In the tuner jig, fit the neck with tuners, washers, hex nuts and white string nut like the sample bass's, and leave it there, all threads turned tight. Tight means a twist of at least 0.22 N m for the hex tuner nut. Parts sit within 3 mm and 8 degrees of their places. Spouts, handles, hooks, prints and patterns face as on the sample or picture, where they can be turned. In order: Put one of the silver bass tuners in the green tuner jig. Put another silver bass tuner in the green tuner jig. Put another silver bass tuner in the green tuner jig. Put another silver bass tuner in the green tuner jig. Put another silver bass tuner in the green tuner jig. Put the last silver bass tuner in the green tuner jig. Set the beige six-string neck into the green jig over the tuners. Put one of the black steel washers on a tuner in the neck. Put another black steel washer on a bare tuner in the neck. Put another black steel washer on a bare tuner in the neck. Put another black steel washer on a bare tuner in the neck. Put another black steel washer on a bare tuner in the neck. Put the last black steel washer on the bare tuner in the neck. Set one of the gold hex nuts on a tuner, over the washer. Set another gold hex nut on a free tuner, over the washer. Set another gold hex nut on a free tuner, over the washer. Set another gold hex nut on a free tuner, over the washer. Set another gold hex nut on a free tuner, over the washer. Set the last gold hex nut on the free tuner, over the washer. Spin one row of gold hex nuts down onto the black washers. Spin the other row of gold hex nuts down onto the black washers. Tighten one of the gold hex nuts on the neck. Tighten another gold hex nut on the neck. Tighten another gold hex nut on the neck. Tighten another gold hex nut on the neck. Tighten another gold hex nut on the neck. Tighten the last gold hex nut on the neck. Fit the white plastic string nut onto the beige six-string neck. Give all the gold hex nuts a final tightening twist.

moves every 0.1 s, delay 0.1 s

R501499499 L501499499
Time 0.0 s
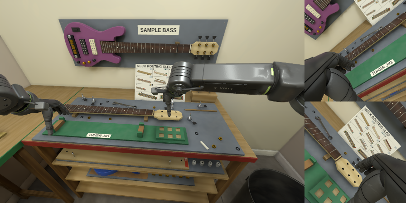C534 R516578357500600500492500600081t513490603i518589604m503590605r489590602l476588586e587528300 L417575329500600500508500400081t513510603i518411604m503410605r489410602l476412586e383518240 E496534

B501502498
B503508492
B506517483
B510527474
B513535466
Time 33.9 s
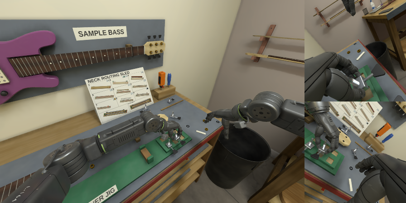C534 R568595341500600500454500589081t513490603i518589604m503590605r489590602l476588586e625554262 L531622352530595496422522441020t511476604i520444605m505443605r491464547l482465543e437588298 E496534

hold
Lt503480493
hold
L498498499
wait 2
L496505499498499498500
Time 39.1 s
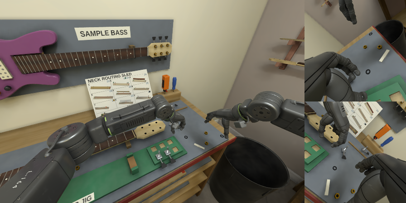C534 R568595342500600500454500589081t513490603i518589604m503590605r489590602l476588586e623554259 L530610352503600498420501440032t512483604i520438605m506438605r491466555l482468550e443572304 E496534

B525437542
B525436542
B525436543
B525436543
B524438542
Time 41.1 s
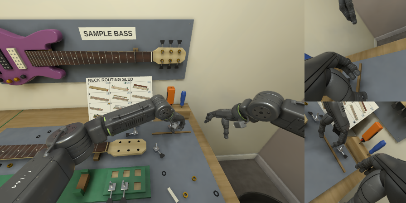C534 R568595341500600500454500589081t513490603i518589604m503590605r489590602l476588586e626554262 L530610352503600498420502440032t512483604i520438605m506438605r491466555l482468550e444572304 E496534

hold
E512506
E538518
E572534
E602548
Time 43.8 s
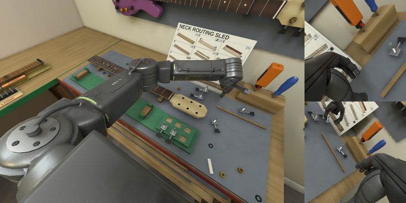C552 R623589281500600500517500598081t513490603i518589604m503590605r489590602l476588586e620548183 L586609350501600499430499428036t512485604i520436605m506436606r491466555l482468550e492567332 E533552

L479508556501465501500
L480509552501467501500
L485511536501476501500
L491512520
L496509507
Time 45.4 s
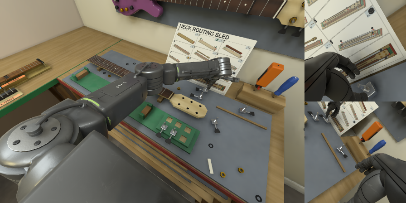C552 R623589281500600500517500598081t513490603i518589604m503590605r489590602l476588586e620548182 L577619372500600500473500404036t512485604i520436605m506436606r491466555l482468550e497569329 E533552

L498521499
L498516499
L498510499
L498505499
hold
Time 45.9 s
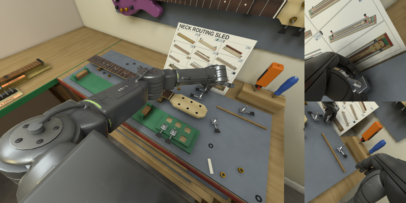C552 R623589281500600500517500598081t513490603i518589604m503590605r489590602l476588586e620548182 L577626372500600500473500404036t512485604i520436605m506436606r491466555l482468550e497573327 E533552

hold
L498500500
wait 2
Lt501495500i500505500m500506500
hold
L499500499t500495500i500505500m500506500
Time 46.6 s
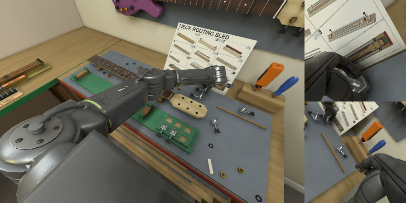C552 R623589281500600500517500598081t513490603i518589604m503590605r489590602l476588586e620548182 L577627372500600500473500404031t512482604i520439606m506439606r491466555l482468550e498573327 E533552

Lt500496500i500506500m500506500
Lt500496500i500506500m500506500
Lt500501500i500506500m500501500
L498499500t500495499i500502499m499503499
Lt501486496i499505498m499506497r500500498l501499498
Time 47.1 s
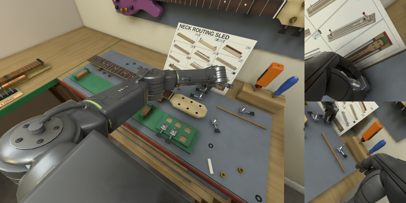C552 R623589281500600500517500598081t513490603i518589604m503590605r489590602l476588586e620548183 L577627372500600500473500404023t512481605i520445606m506445606r491466555l482468550e498573327 E533552

Lt502478493i499508497m499509496
Lt502478493i499509497m500509496r500500497l501500498
L498498499i499510497m500510496l500500498
L498495499r500500498
L498490499i498510497r500500498l500500498
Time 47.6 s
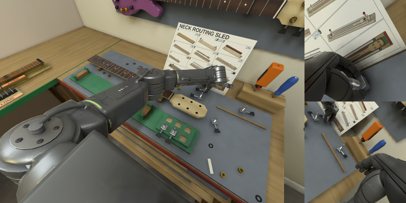C552 R623589280500600500517500598081t513490603i518589604m503590605r489590602l476588586e620548182 L577627372500600500473500404020t513478604i520445605m505445605r492466552l482467547e498573327 E533552

L498482500r500500498
L498469499e498484506
L498456498500501499500r500500498l501499498e495476510
L492449490502508499500e480468519
L484452481503517500500e465466524
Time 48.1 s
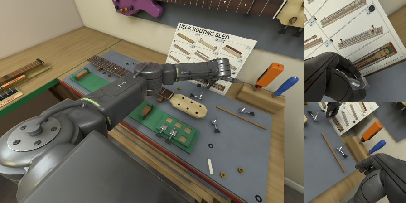C552 R623589280500600500517500598081t513490603i518589604m503590605r489590602l476588586e620548182 L577617372500600500473500404020t513478604i520445605m506445605r492466550l482466545e496569329 E533552

L474467470504527501500r500499498l500499499e450474526
L468484463505533501500e443483523
L464498459505537501500
L464503458506538501500
L464505457505539501500
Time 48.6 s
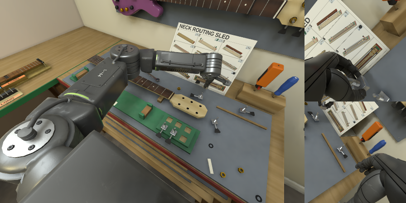C552 R623589280500600500517500598081t513490603i518589604m503590605r489590602l476588586e620548182 L567607359501600508438507422020t513478604i520445605m506445605r492465548l482465543e478559339 E533552

L464506457505539500500
L464506457505539499500
L464505458505539498500
L464505458505540497500
L464506458505540497500
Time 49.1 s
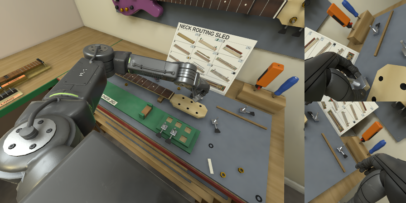C552 R623589280500600500517500598081t513490603i518589604m503590605r489590602l476588586e620548182 L553609343508599514407512466020t513478604i520445605m506445605r492465548l482465543e456560341 E533552

L464506458504540496500
L464505458504539495500
L464505459503539495500
L465505459503539495500
L466507461503537495500
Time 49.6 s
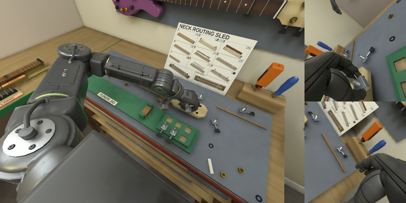C552 R623589281500600500517500598081t513490603i518589604m503590605r489590602l476588586e620548183 L540611326521597513404518522020t513478604i520445605m506445605r492465548l482465543e438559338 E533552

L469509464503534495500
L479512475502524496500
L488513486e497503498
L495510494e501502500
Le502499501
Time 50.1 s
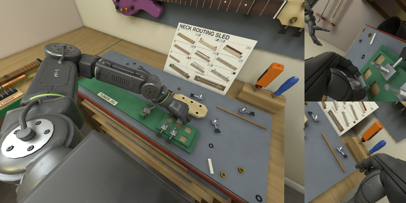C552 R623589281500600500517500598081t513490603i518589604m503590605r489590602l476588586e620548183 L531615315530595507419521555020t513478604i520445605m506445605r492465548l482465543e430557335 E533552

hold
L499500499
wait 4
L500500499
hold
L500500499
hold
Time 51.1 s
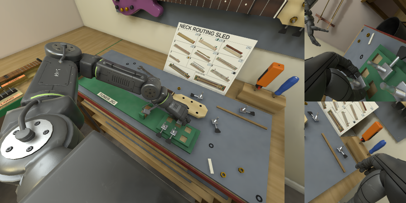C552 R623589281500600500517500598081t513490603i518589604m503590605r489590602l476588586e620548183 L531616315530595507419521555020t513478604i520445605m505445605r492465548l482465543e430557336 E533552

hold
L498504499501502499500
L496509499501503498500
L496511499501503498500
L497509499
L498505499
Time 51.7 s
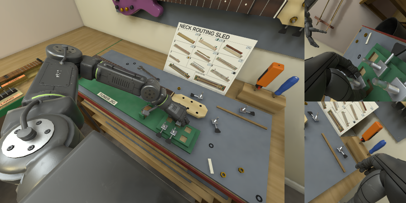C552 R623589281500600500517500598081t513490603i518589604m503590605r489590602l476588586e620548183 L530619315531595507421522558020t513478604i520445605m505445605r492465548l482465543e430558335 E533552

L497503499
L497501499500500502500
L497500499499500504500
L499500499498500510500
L502502500497500517500
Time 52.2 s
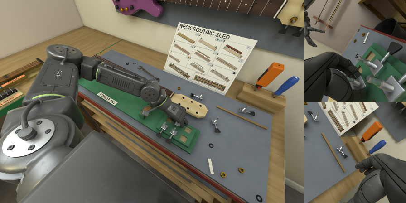C552 R623589281500600500517500598081t513490603i518589604m503590605r489590602l476588586e620548183 L529620314529595506421520558020t512478604i520445605m505445605r492465548l482465543e430558335 E533552

L504502500496500521500
L505502500496500521500
L504502500497500516500
L503501500
hold
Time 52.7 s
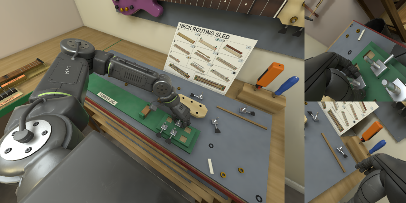C552 R623589281500600500517500598081t513490603i518589604m503590605r489590602l476588586e620548182 L530622315504600501418503557020t512478604i520445605m505445605r492465548l482465543e440556339 E533552

L500500500500500502500
hold
hold
hold
hold
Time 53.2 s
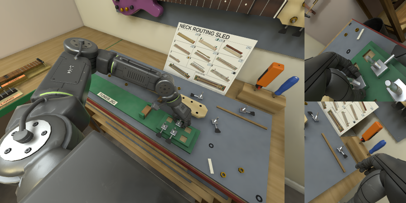C552 R623589281500600500517500598081t513490603i518589604m503590605r489590602l476588586e620548183 L531622315501600501418501557020t512478604i520445605m505445605r492465548l482465543e443555340 E533552

L499500499t501490497i499505498m500505498r500499500
Lt499500500i500501500m500501500r500500499
Lt500501500i500499500m500499500r500501500
L499499499t500501500i500498500m500498500r500501500
L499495499t500501500i500497500m500497500
L499489499t500502500i500497500m500497500
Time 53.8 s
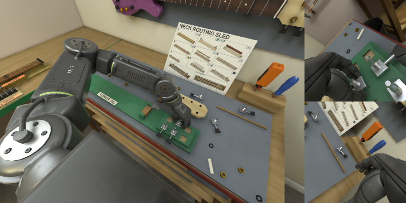C552 R623589281500600500517500598081t513490603i518589604m503590605r489590602l476588586e620548183 L531622315501600501418501557024t512480604i520443605m506444606r492466548l482465543e443555340 E533552

L499479499t500504500i500496500m500495500r500500502l500501501
L499472499t501502500r500499504l501502503e497485500
L499472499m500498500r500500504l500501504
L499477500
L499486500r500500502l500500502
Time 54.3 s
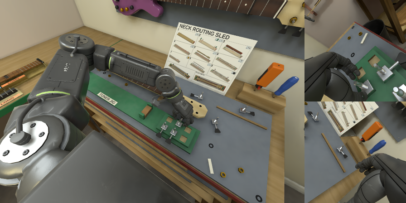C552 R623589281500600500517500598081t513490603i518589604m503590605r489590602l476588586e620548183 L531615315502600501418501557032t513483604i520439605m506438606r492466551l482467546e441552339 E533552

hold
Lr500500502l500500501
Ll500500501
Lr500500502l500500501
Ll500500501
R499497499 L499498499
R499491499e500491501 L499491499e500492500
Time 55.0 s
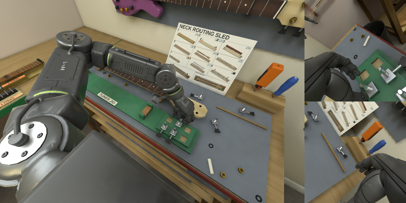C552 R623589281500600500517500598081t513490603i518589604m503590605r489590602l476588586e620548183 L531611315501600501418501557032t513483604i520439605m506438606r492466555l482467549e441550339 E533552

R499481499e500483501 L499482499e500484500
R499472500e501477502 L499472499e500477500
R498470499e501475502 L499470499e500475500
R498469500e501473502 L499469499e500473500
R499471499e501471501 L499471500e501472500
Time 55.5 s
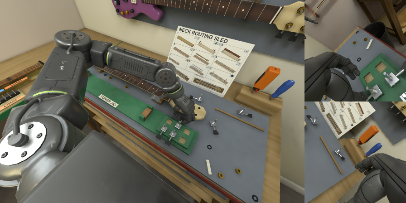C552 R623587281500600500517500598081t513490603i518589604m503590605r489590602l476588586e620547183 L531609315502600501418501557032t513483604i520439605m506438606r492466555l482467549e441550339 E533552

R499471500e500470501 L499472500e501471500
R499474499e500473501 L499475500e501473501
R499481499e500477501 L499482499e502477501
R499490499
hold
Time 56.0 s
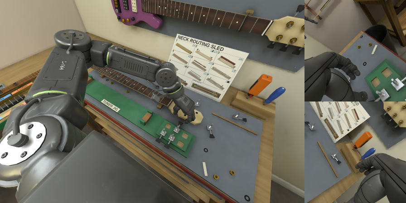C552 R623587281500600500517500598081t513490603i518589604m503590605r489590602l476588586e620547183 L531610315501600501418501557032t513483604i520439605m506438606r492466555l482467549e441549339 E533552

hold
hold
hold
hold
L506502500500498499500t500502500i500498500m500498500
L515506501500494499500
